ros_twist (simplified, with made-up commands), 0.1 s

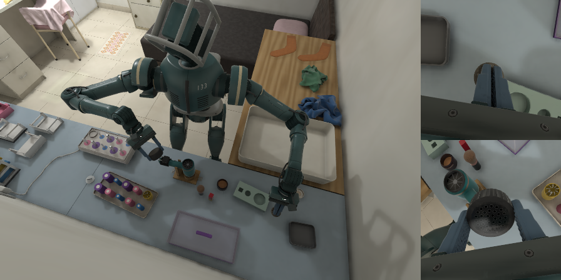R 366 -119 232, 32 52 -79, 76 -64 -12, 57. L 525 442 108, 45 -5 -89, -21 -98 -5, 3. Base. Camera 735 160 1005, -52 -5 -85, -12 99 1

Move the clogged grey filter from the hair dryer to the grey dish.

right_twist: {linear: {x: 0.000, y: 0.000, z: 0.000}, angular: {x: 0.00, y: 0.00, z: 0.00}}
right_gripper: {position: 0.047}
left_twist: {linear: {x: 0.074, y: 0.200, z: -0.041}, angular: {x: -0.02, y: -0.26, z: 0.69}}
left_gripper: {position: 0.000}
cmd_vel: {linear: {x: 0.000, y: 0.000}, angular: {z: 0.00}}
